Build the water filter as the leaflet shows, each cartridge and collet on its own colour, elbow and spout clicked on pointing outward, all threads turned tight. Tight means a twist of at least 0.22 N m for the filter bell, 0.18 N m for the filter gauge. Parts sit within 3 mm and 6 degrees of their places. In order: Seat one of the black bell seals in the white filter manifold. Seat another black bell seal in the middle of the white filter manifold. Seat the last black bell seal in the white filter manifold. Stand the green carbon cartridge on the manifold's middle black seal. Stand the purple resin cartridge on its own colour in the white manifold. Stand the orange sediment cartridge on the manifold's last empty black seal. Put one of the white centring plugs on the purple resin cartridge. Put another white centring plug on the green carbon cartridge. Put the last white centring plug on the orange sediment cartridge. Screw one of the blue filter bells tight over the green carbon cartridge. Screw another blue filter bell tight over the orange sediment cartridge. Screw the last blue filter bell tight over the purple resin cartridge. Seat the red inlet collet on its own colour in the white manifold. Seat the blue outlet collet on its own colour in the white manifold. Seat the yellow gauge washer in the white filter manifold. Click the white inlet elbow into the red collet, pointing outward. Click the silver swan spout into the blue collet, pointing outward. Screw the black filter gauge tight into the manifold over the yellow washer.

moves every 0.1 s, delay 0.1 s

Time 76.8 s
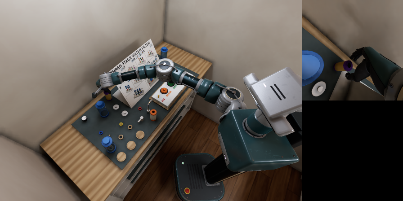C556 R424712414514597519420500560052t515513624i524580625m507580625r490540566l479539560e519650397

R501515499i500495500m500495500
R501507499t500505500i500495500m500495500
Rt500504500i500495500m500495500
Rt500504500i500495500m500495500
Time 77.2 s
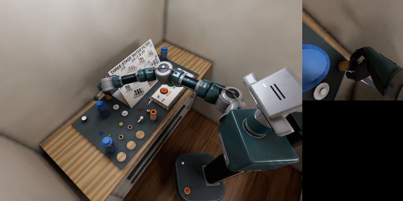C556 R424719414515597519420500560042t515518624i524575625m506575625r490540566l479539560e519653396

Rt500504500i500495500m500495500
Rt499500500i500499500m500495500
Rm500495500
Rt500506499i499496499m500498499
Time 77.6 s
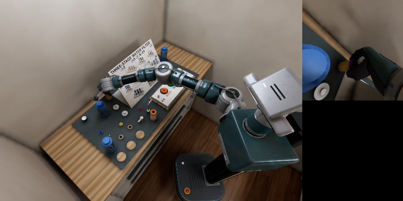C556 R424719414514597519420500560035t515520625i524571626m506570625r490540566l479539560e519653396

Rt501518496i499491498m500495497r500501498l501501498
Rt502521495i499490498m500494497r500500497
R502494499t502518496i499491498l501500497
R502485499t502518496i498490498m499492498r500500497l501500497
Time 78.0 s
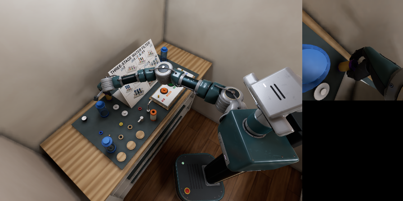C556 R424719414514597519420500560032t515522624i524570625m507569625r490540564l479539558e519653396

R502470499t502518496r500500497e500485502
R502455499t502519495r500500497l500500498
R502445499t502521495i499489497m500491497r500500497l500500498
R502441499t503523494i499487497m500490497l500500498
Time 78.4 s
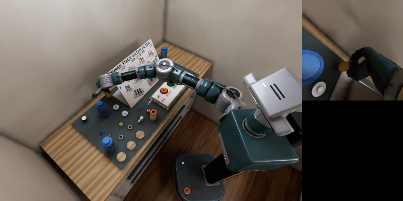C556 R424709414514597519420500560032t515522624i524570626m506569625r490540561l479539555e520648398

R502440499t503525493i498486496m500489496r500501497l500501498
R502439499l500501498e498475495
R502440498e498474492
R502439498e496475489
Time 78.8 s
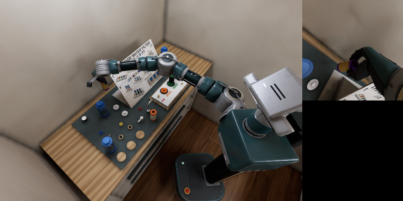C556 R424686414514597519420500560032t515522624i524570625m506568625r490541558l479540553e521638399

R502440499r499501499l500501499e495476486
R502440500
R506442500
R514444502500501500500r500502499
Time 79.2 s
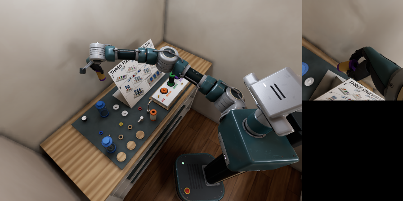C556 R424662414514597519420500560032t515522624i524570625m506568625r490541557l478541551e520628394

R526454508501503500500
R541472514501505500500
R551492519500506500500e538500544
R555507520500506500500e542507546
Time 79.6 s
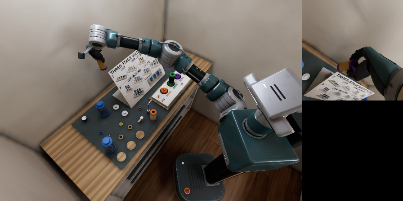C556 R433645417515597519422500563032t515522624i524570625m506568625r490543556l478541551e525621398

R555515518500506500500e542514542
R554518517500506499500e542518537
R553518517499507499500e542519532
R553517518499507499500e542519528
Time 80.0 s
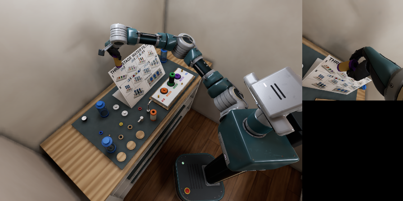C556 R454649425516597518428499569032t515522624i524570625m506568625r490543556l478541551e543625416

R554517519500507500500e543521525
R554518519500506500500e544522522
R554518519500506499500
R553517518500506499500
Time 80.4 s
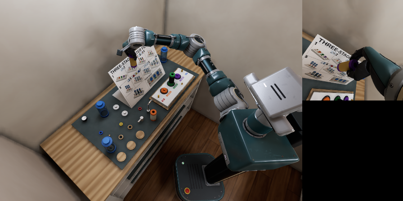C556 R475656433517597516435499576032t515522624i524570625m506568625r490543556l478541551e560633427

R553517518500507499500
R554517518500507500500
R554517518500506500500
R554517519500506499500
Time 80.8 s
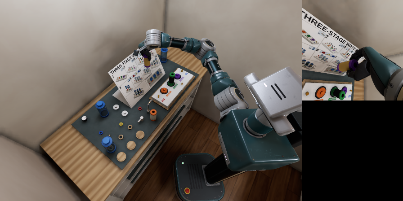C556 R496663441519597514441499581032t515522624i524570625m506568625r490543556l478541551e578644432

R553516519500506499500
R553517518500507499500e544530495
R553517518500507500500e545530492
R553518518499506500500e547524489
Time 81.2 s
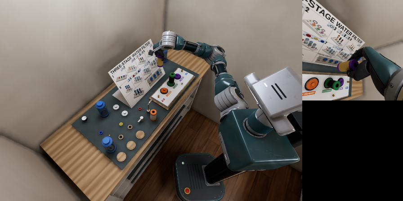C556 R520671450521597512450500586032t515522624i524570625m506568625r490543556l478541551e600658431

R553519518500506499500e550514487
R551520517500506500500t501525493e553508483
R546528516500506500500e548506481
R540537514500505500500e543510479
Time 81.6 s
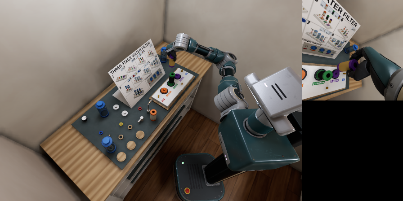C556 R538678456521597511456500590032t515522624i524570625m506568625r490543556l478541551e615662427

R529544510500503499500e533512481
R517546506500502500500e523511485
R507540502500501500500e514508490
R502529500
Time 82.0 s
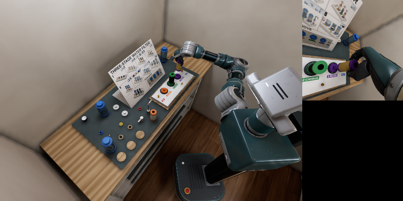C556 R551694461522597509461500592031t514522624i524570625m506568625r490543556l478541551e630666420

R500515499
R500506499
hold
hold
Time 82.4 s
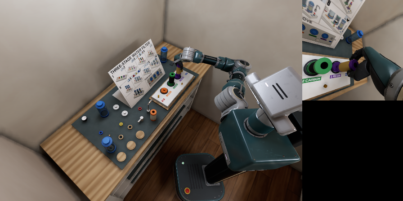C556 R552702461522597509461500592031t514522624i524570625m506568625r490543556l478541551e632667418

hold
Rt504525493
hold
hold
hold
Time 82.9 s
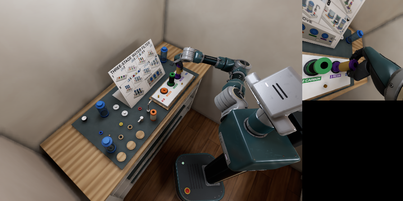C556 R552702461522597509461500592032t515522624i524570625m506568625r490543556l478541551e632667418

R499499499
R498500499
R498500499
hold
hold
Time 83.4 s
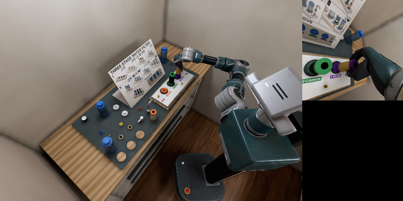C556 R551702462522597509461500592032t515522624i524570625m506568625r490543556l478541551e631667418

hold
R499503499500500502500
R499507499500500503500
R500510499
R500510499500500501500
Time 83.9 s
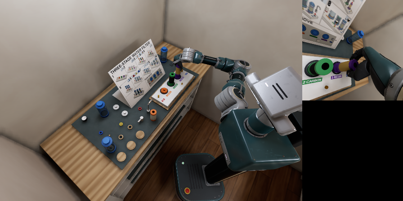C556 R551704462520598509461500592032t515522624i524570625m506568625r490543556l478541551e632668418

R500510499
R500508499
R500505499
hold
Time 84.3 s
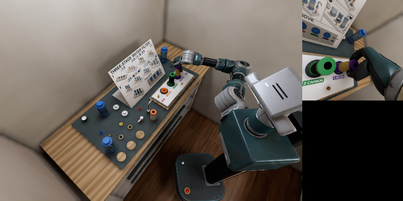C556 R551708462519598509461499592032t515522624i524570625m506568625r490543556l478541551e633668417

hold
hold
Rt502525493
hold
hold
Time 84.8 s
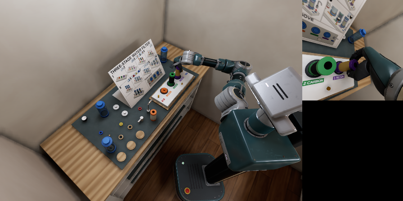C556 R551708462519598509461499592031t515522624i524570625m506568625r490543556l478541551e633668417

R500499499
hold
hold
hold
R499500499500501500500t501515497i499492498m500494498
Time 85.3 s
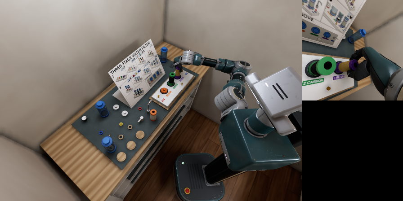C556 R551708462519598509461499592031t514522624i524570625m506568625r490543556l478541551e633668417

R499500499500502500500t500503500i500499500m500499500
Rt500499500i500501500m500501500
Rt500499500i500502500m500501500
Rt500499500i500502500m500502500
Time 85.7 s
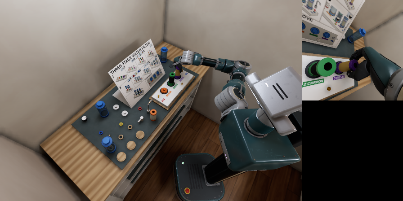C556 R551708462519598508463499593035t514520624i524571625m506570625r490543556l478541551e632668417

Rt500498500i500502500m500503500
Rt501494500i500506500m500509500r500498502l500499502
Rm500507500r500497504l500499503
Rt501497500r500498506l501497504
R500500498l501499505
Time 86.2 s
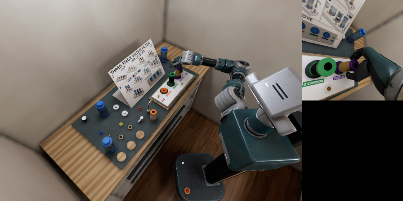C556 R551708462519598508463499593047t515515624i524577625m506578625r490541559l478540553e632668417

R500495498r500500503
R500486499r500500502l500500503
R498472497500499500500t500498500i500502500m501502500r500500502
R497459494500496500500r500500502l500500502e496496504
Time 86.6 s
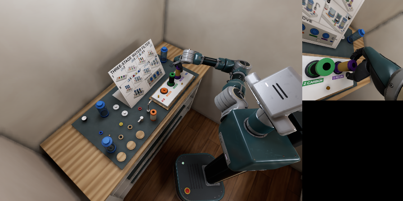C556 R551705462519598508463499593048t515515624i524578625m506578625r490540563l479539558e632668417

R492459483500488501500i500502500r500500502e499500501
R485472469499477502500m500501500r500500502e504503497
R478489456499468502500e507505494
R475501450498463502500e509507492
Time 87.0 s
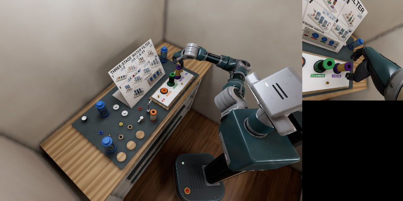C556 R547692453515598511444499583052t515513624i524580625m507580625r490540565l478539559e632667418

R474506449497461503500e508507492
R473508449497461502500e504506496
R473508449497461502500e499504500
R472508448496461501500e493501505
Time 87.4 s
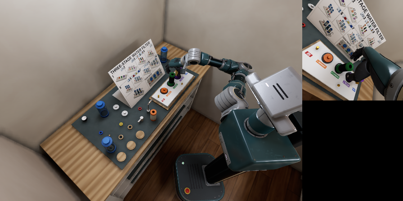C556 R535694431505599514407499537052t515513624i524580625m506580625r490540566l478539559e634669416

R473508448496461501500e488499508
R472508449496461501500e482497512
R472509449496460500500e475495516
R472508449496460499500e467490520
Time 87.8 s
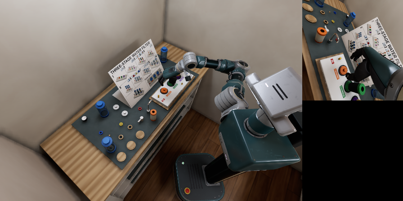C556 R526697414499599510400500491052t515513624i524580625m506580625r490540566l478539559e630669419

R472508449496461499500e460489521
R472508449497461498500e453483523
R472508449497461498500e446479522
R472509449497461497500e436475519
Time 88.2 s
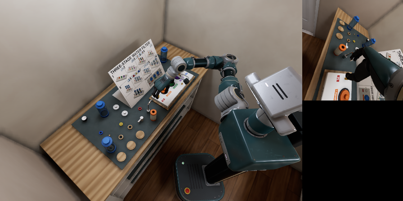C556 R515700393497600505420500441052t515513624i524580625m506580625r490540566l478539559e615664427

R474509452497464498500
R477510458498468498500
R484513469499476498500
R491514483499487499500
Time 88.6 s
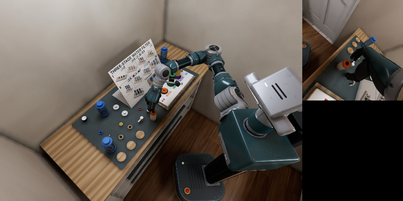C556 R505704376499600500456500410052t515513624i524580625m506580625r490540566l478539559e589652433

R498512494
R502506499
hold
hold
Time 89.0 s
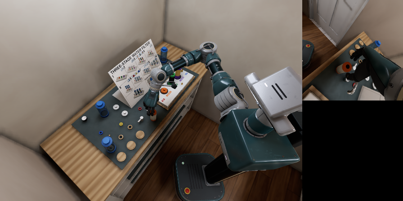C556 R504708373500600499462499407052t515513624i524580625m506580625r490540566l478539559e582648432

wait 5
R502499499
hold
hold
hold
R502506499
R503513499
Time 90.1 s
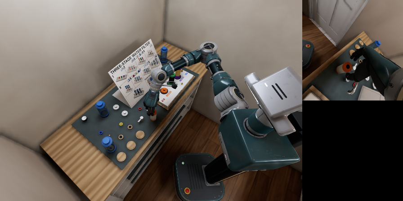C556 R504708373500600499462499407052t515513624i524580625m506580625r490540566l478539559e582649433

R503520499
R501523499t500503500i500497500m500497500
R501521499t500505500i500495500m500495500
R501515499t500505500i500495500m500495500
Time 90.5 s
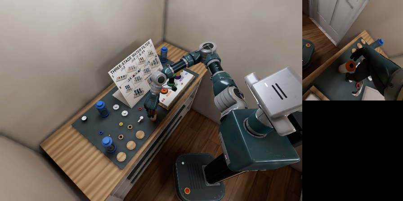C556 R504715373500600500462500407051t515513624i524580625m506580625r490540566l478539559e581648432

R501506499t500505500i500495500m500495500
Rt500504500i500495500m500495500
Rt500504500i500495500m500495500
Rt500504500i500495500m500495500
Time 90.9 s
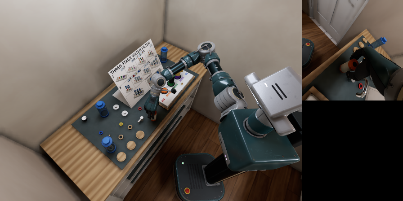C556 R504719373500600500462500407039t515519624i524573625m506573625r490540566l478539559e580648432

Rt500501500i500495500m500498500
R501500499i500499500
Rt501511498i499496499m500495498r500500499l501500499
Rt502522495i499492498m500491497r500500497l501500497
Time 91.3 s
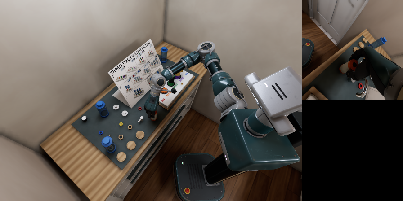C556 R504719373500600500462500407035t515519625i524569626m506571626r490540566l478539559e580648432

Rt502528492i498488497m499488496
R502495499t502526493m499488496r500500497
R502486499t502526492i498486496m499486495r500500497l500500498
R506474503l501500498
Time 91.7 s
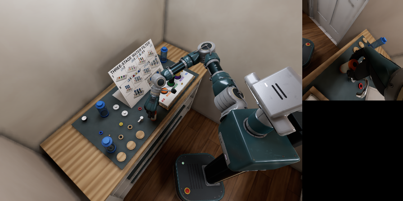C556 R505719373500600500462500407032t515523624i524569625m506570625r490540563l479539557e580648432

R515465511r500500497l501501498
R527466522r500500497l500501498
R537476531
R540486538r500501497l500500498
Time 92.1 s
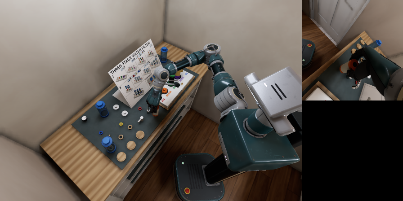C556 R509707378500600500462499408031t515523624i524569625m506570625r490540560l479540554e590652433

R537491543
R529492548l500501498
R520492552
R510492555r499501499
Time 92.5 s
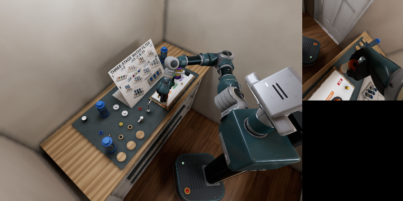C556 R524702395499600499462499408031t515523624i524569625m506570625r491541557l479540552e609660429

R501492557
R496494554
R493497547r500502499
R494502534e487497504
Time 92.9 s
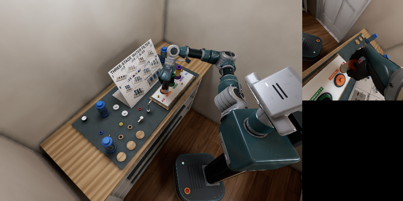C556 R526699417500600499462499408031t515523624i524569625m506570625r490542556l478541551e611659429

R497508518e492500502
R499510505
hold
R501502499
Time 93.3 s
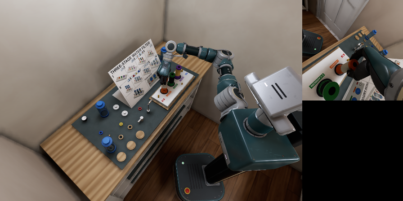C556 R524702426500600499462499408031t515523624i524569625m506570625r490543556l478541551e607658430

R501500499
R501500499501500500500
hold
hold
hold
